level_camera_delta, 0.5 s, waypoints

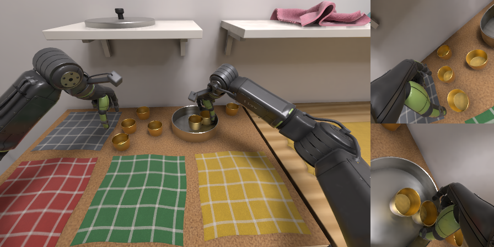R 90 369 545, 19 98 10, -46 0 89, 48, tips 15 4 124, 15 90 125, 6 44 74, -10 40 66, -22 39 59. L -249 303 425, -2 100 0, 1 1 -100, 55, tips 15 0 124, 16 -96 125, 6 -43 74, -10 -41 67, -21 -39 60. Base. Head -3 38. Camera 1222, 0 62 79, 100 0 0

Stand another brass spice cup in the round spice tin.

R507473504500504501500t500500500i500500500m500500500r500500499l500500500 L533506513504530513487t500494501i500508501m500500500r500500499l500500499 B500500500
